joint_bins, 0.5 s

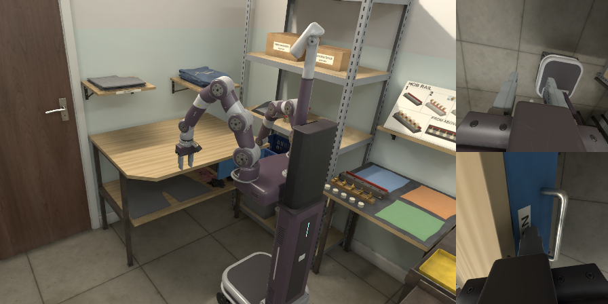R joints 12 32 65 63 154 16 -85, 539 -264 753, 57 0 -82, -81 -18 -56, 0. L joints 27 16 8 123 2 31 -29, 352 331 950, 4 0 -100, 0 -100 0, 45. Torso joints 676. Base. Camera -908 1113 1744, 69 -58 -43, -62 -78 6

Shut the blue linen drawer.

133 91 145 166 139 145 110 44 129 125 132 126 128 129 127 167 128 128 128 128
